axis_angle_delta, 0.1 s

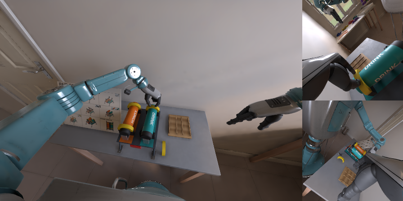R 369 -312 1081, 0 0 -100, 6 100 0, 63, tips 15 -6 125, 15 100 126, 6 44 74. L 508 53 977, 1 0 -100, 5 100 0, 10, tips 15 -28 124, 15 -63 125, 6 -43 74. Base. Head 8 47. Camera 127 11 1417, 68 10 -72, 14 -99 0

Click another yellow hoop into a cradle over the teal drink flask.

right position: 0.2 0.0 0.0; rotation: -0.05 1.00 0.05 0.1; gripper: 6.3; thumb: 0.0 0.0 0.0; index: 0.0 0.0 0.0; middle: 0.0 0.0 0.0
left position: 0.1 0.2 -1.1; rotation: 0.61 0.78 0.18 0.6; gripper: 1.0; thumb: 0.0 -0.3 0.0; index: -0.1 -0.3 0.1; middle: 0.0 0.0 0.0
base: 0.0 0.0 0.0
